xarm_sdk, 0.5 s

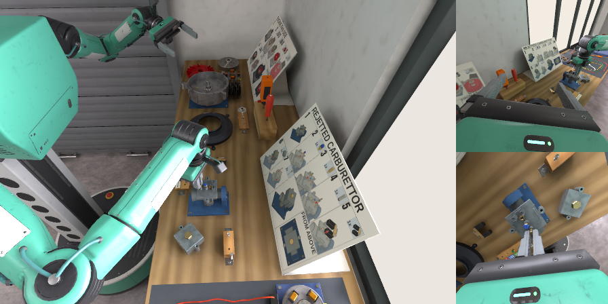R 572 -106 127, 0 -1 -100, -34 -94 1, 6. L 475 350 360, 80 -55 -23, -59 -77 -22, 110. Base. Camera 694 -529 764, -4 66 -75, 100 6 0
right.set_servo_cartesian([571.5, -106.0, 127.3, 179.6, 0.1, -19.9])
right.set_gripper_position(45)
left.set_servo_cartesian([474.8, 349.8, 360.3, -135.7, -71.2, -80.2])
left.set_gripper_position(850)
base.move(0.0, 0.0, 0.0)

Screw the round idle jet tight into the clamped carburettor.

right.set_servo_cartesian([574.2, -102.3, 127.5, 179.7, 0.1, -52.1])
right.set_gripper_position(129)
left.set_servo_cartesian([474.5, 349.8, 360.4, -135.4, -71.2, -80.5])
base.move(0.1, 0.1, 0.0)
